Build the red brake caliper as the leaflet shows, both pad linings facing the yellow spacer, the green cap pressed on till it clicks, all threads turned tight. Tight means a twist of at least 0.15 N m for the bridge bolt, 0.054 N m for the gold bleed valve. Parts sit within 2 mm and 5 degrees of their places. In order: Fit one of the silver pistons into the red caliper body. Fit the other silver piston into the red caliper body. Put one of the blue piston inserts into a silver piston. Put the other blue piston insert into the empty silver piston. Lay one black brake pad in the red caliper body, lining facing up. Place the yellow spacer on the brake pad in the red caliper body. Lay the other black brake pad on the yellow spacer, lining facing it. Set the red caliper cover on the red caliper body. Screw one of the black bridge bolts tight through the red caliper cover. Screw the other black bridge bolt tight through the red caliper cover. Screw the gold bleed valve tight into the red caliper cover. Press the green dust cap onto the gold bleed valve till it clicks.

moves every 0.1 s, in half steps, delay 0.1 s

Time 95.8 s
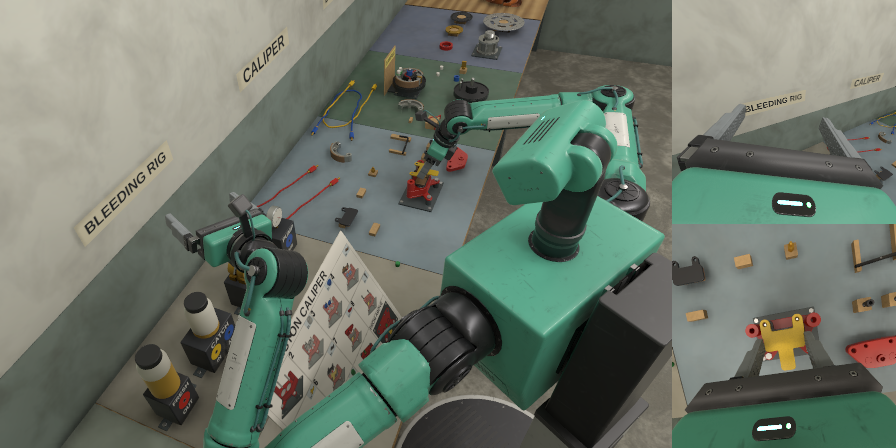C546 R548751554466593515541500591058e659691534 L431649413433506574574522564110e444711312

R502510499
R502510499
R502510499
R502510499
R502510499
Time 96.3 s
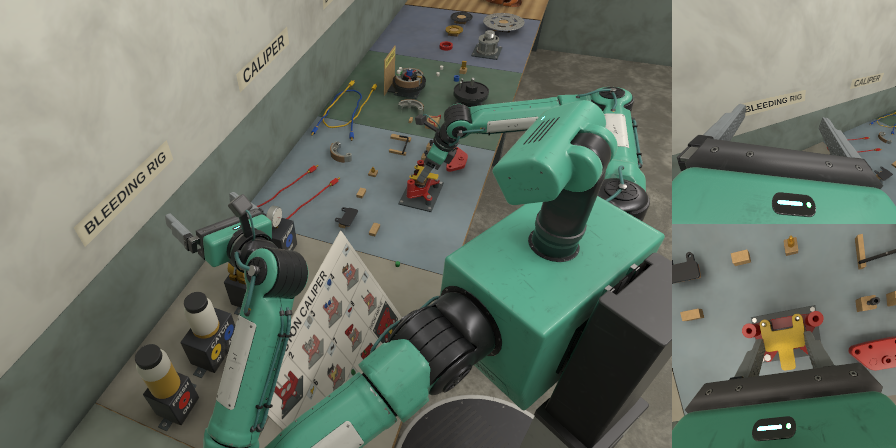C546 R548754553466593515541500591058e659692534 L431649413433506574574522564110e444711312

R502510499
R502508499
hold
hold
R502498499
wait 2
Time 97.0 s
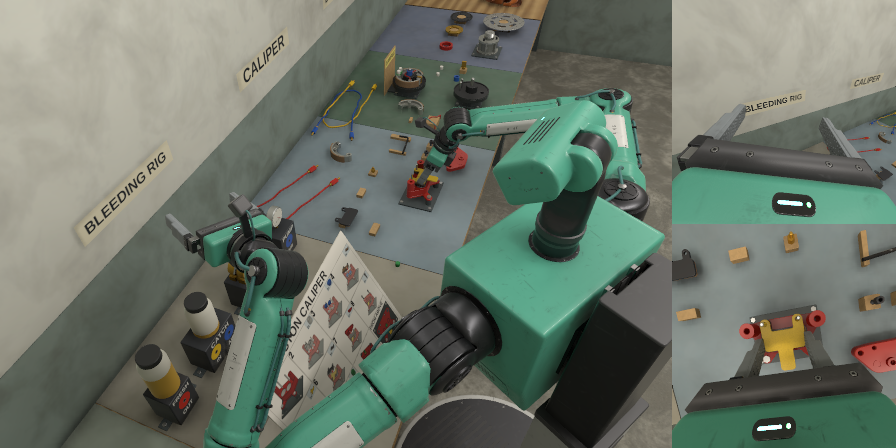C546 R548756553466593515541500591058e659693534 L431649413433506574574522564110e444711312

hold
R502498499500500500510
R502498499500500500507
hold
hold
R502494499
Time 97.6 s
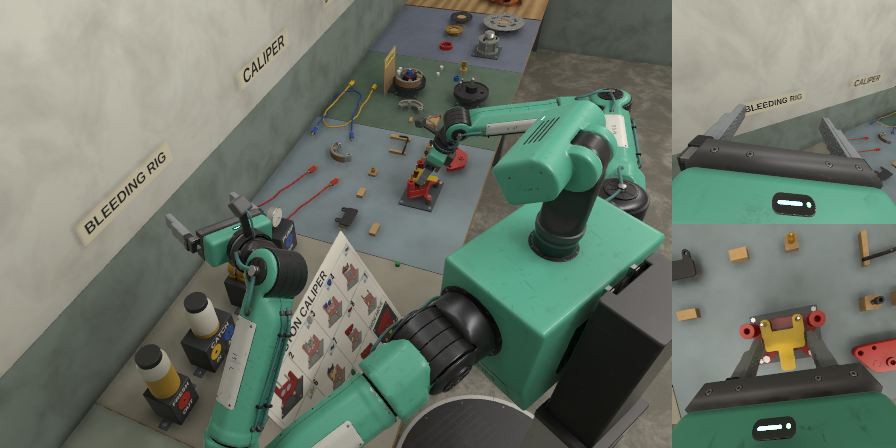C546 R548756553466593515541500591065e659693534 L431649413433506574574522564110e444711312

R502480499
R502464499
R500454497
R488454492500500500508
R467466481
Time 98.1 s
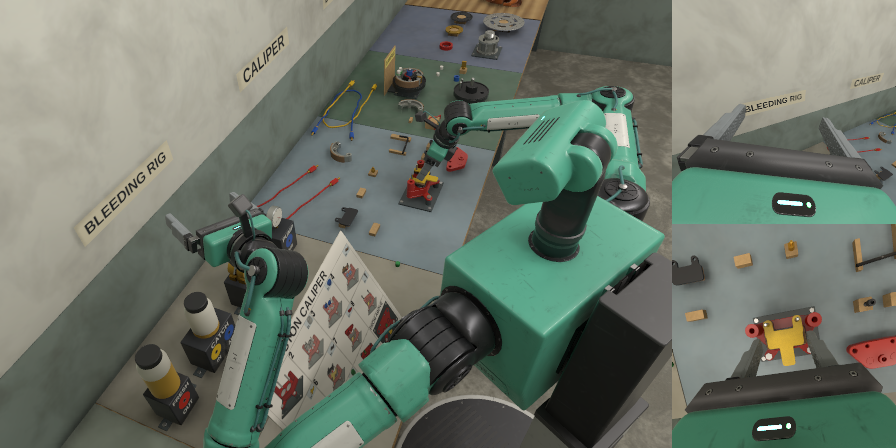C546 R548748553466593515541500591065e658690534 L431648413433506574574522564110e444711312

R442480469500500500515
R419492460e418492522
R404498451500500500504
R396502447
R396504447499502498500
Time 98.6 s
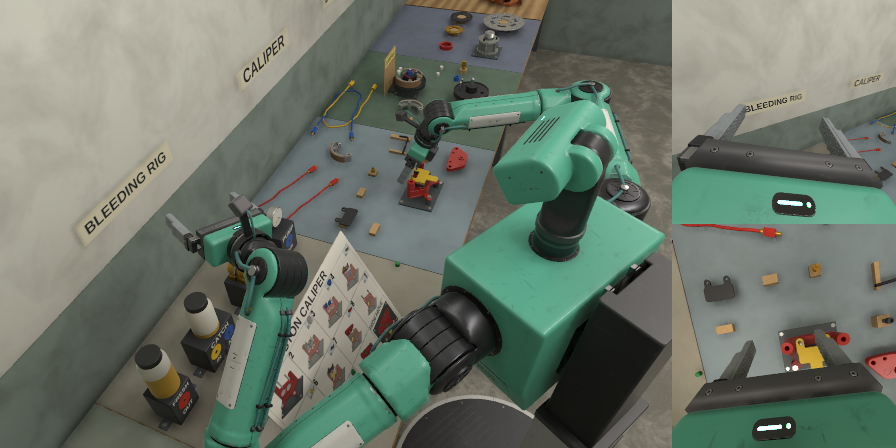C546 R528745544466593515541500591088e637689539 L431649413433506574574522564110e444711312

R397506449
R399512448e385500497
R403520450e390502491
R414528454502500499500e402516486 Le500496500
R437546466e423530485
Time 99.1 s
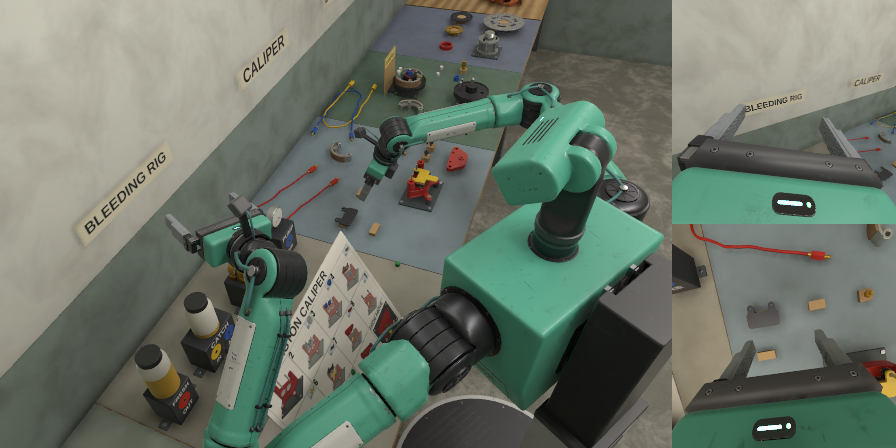C546 R500749530468593515541500591088e608691538 L430649413433506574574522564110e444711312

R464556480e452532488
R487556493
R499544498
R503526500
R504516499
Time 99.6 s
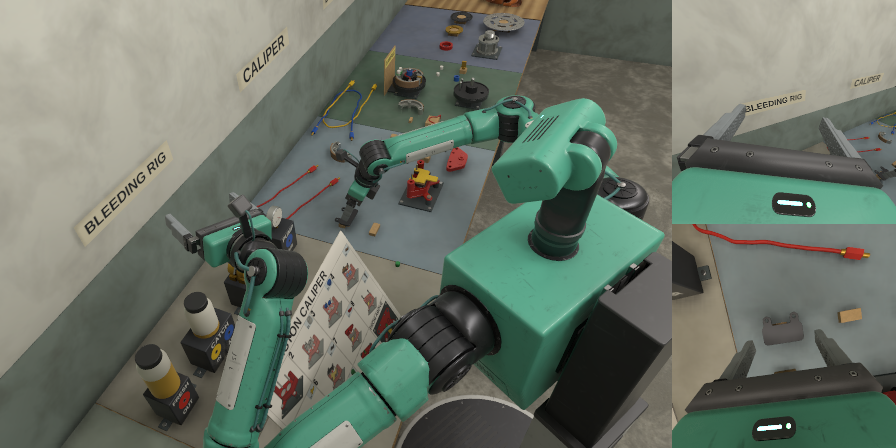C546 R493762527468594515542499591088e602697536 L431649413433506574574522564110e444711312

R504508499
R503504500
hold
R502498499
hold
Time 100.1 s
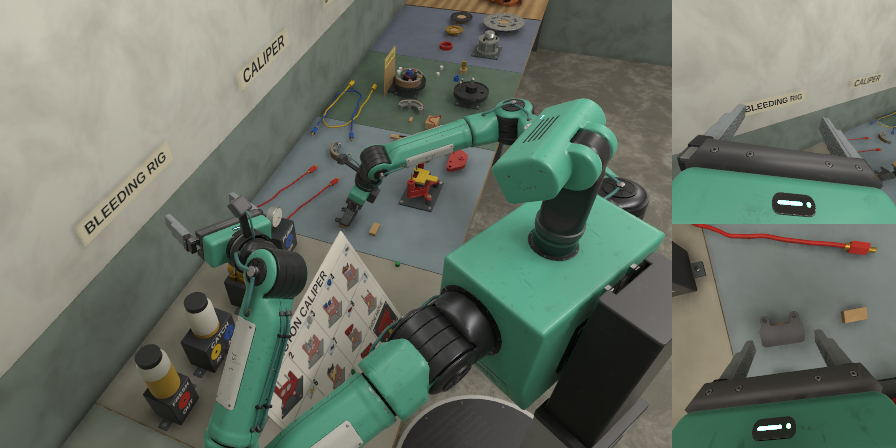C546 R493764526468594515541499591088e602698536 L430649413433506574574522564110e444712312

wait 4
R506498501
hold
hold
hold
R497508500498500501500
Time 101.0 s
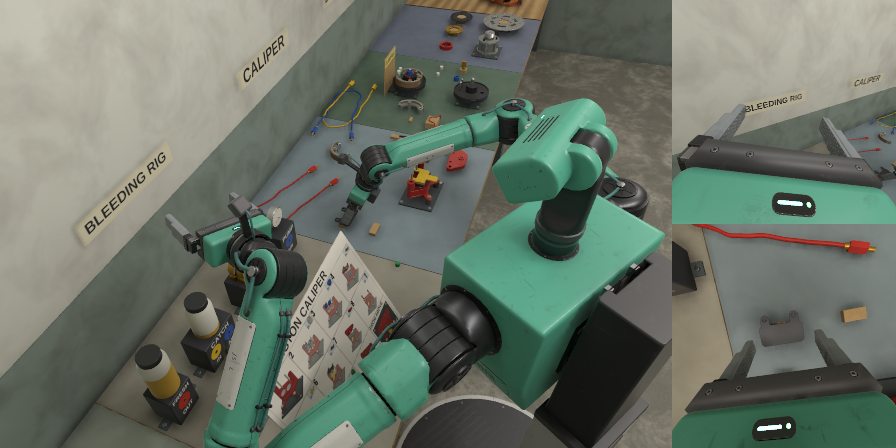C546 R493764527468594515541499591088e602698536 L430649413433506574574522564110e444712312

R494518499
R496522498
R500520500
R503516500
R503510500
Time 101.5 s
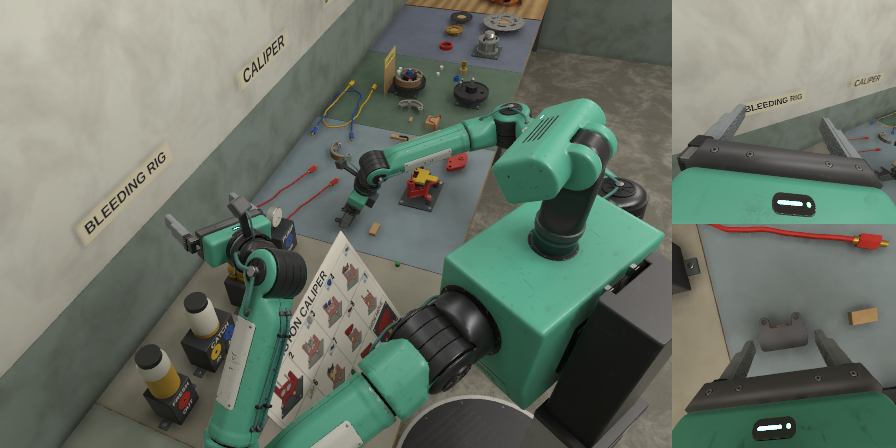C546 R492769527468594514541500591088e601701535 L430649413433506574574522564110e444712312

R503504500
hold
R504500499501500502460
R503500497501500502460
R502498499500500500460
